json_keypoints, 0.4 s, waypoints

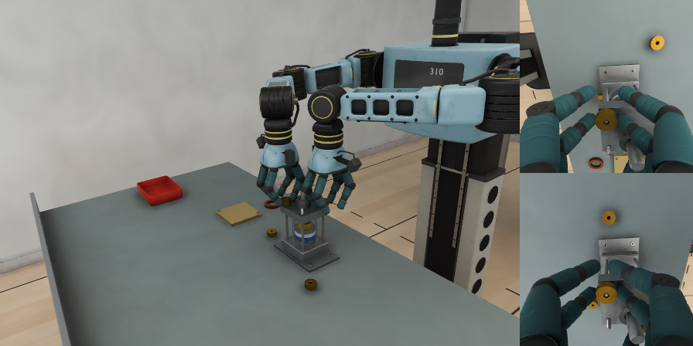R 551 -52 142, 0 0 -100, -100 6 0, 7, tips 19 -14 129, 19 9 127, -19 18 131, -19 -18 130. L 494 45 142, 0 0 -100, 100 -7 0, 24, tips 18 20 131, 19 -20 131, -19 -19 131, -19 19 131. Base. Camera 1025 622 530, -49 -79 -37, -83 55 -6
{"right": {"points": [551.2, -52.3, 262.0, 564.4, -52.8, 142.0, 537.4, -51.3, 142.1], "thumb": [18.6, -13.9, 128.8], "index": [18.6, 9.4, 127.5], "middle": [-18.6, 18.2, 130.7], "ring": [-18.6, -18.4, 130.4]}, "left": {"points": [494.0, 45.4, 262.4, 515.7, 43.8, 142.3, 472.0, 47.1, 142.4], "thumb": [18.5, 20.2, 131.4], "index": [18.6, -19.8, 131.1], "middle": [-18.6, -19.3, 131.4], "ring": [-18.6, 19.4, 131.3]}, "base": [0.0, 0.0, 0.000]}

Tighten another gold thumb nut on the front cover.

{"right": {"points": [567.7, -44.2, 262.8, 580.0, -24.7, 142.8, 554.7, -63.1, 142.8], "thumb": [18.6, -20.4, 130.9], "index": [18.6, 21.0, 131.0], "middle": [-18.6, 21.0, 130.7], "ring": [-18.6, -21.4, 130.9]}, "left": {"points": [477.8, 38.5, 262.6, 492.7, 56.8, 142.7, 463.6, 20.8, 142.6], "thumb": [18.5, 21.1, 131.4], "index": [18.6, -21.5, 131.0], "middle": [-18.6, -18.9, 130.0], "ring": [-18.6, 20.4, 130.1]}, "base": [-0.1, 0.0, 0.000]}
